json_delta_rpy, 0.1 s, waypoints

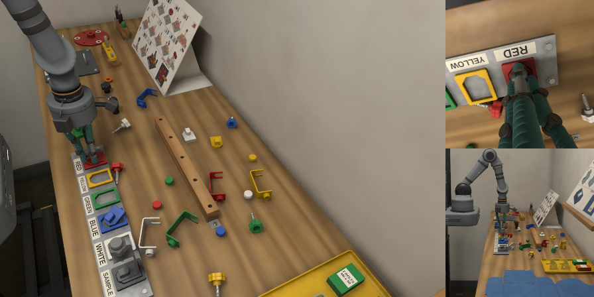R 310 182 34, 0 1 -100, -50 87 0, 17. Base. Camera 318 -529 672, 36 63 -69, 89 -46 4

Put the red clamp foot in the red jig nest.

{"arm": {"position": {"x": 0.1, "y": 0.0, "z": 0.0}, "rotation": {"roll": -0.2, "pitch": -0.2, "yaw": 0.3}, "grip": 0.23}, "base": {"forward": -0.1, "left": 0.2, "turn_left": 0.0}}
